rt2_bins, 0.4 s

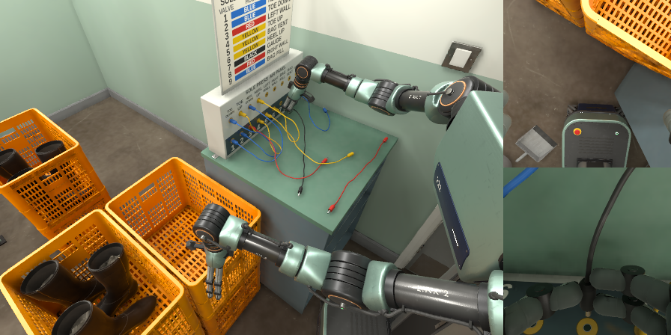R 513 -690 70, 22 -21 -95, 43 90 -10, 6, tips 0 -12 130, 12 10 131, -12 12 132. L 615 84 26, 0 0 -100, 0 -100 0, 126, tips 0 75 145, 12 -74 147, -12 -74 147. Base. Camera 440 419 823, 16 -68 -72, -98 -21 -2

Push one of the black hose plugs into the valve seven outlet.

0 139 122 132 129 131 130 255 128 128 128 128 128 128 128 128 128 128 128 128 128 128 128 0 128 128 128 128 128 128 128 128 128 128 128 128
